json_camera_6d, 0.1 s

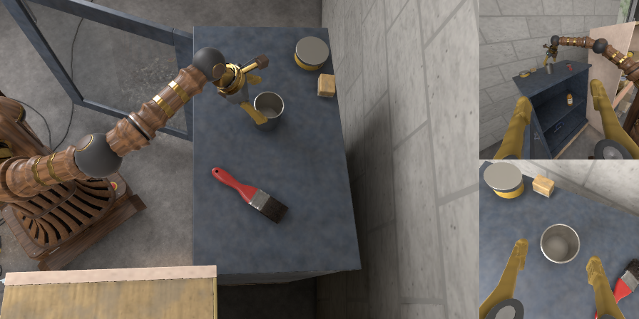R 48 -153 987, 54 23 81, 10 94 -33, 100. L -512 -473 950, 80 60 -3, -55 71 -44, 100. Camera 1492, 7 -34 -94
{"right": {"position": [0.048, -0.153, 0.987], "rotation": [0.838, -0.263, -0.478, 0.103, 0.937, -0.335], "gripper": 0.100}, "left": {"position": [-0.512, -0.473, 0.950], "rotation": [0.242, -0.375, -0.895, -0.546, 0.710, -0.445], "gripper": 0.100}}

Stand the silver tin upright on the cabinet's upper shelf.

{"right": {"position": [0.067, -0.145, 1.018], "rotation": [0.835, -0.264, -0.482, 0.103, 0.937, -0.334], "gripper": 0.100}, "left": {"position": [-0.511, -0.473, 0.950], "rotation": [0.242, -0.374, -0.895, -0.546, 0.710, -0.444], "gripper": 0.100}}
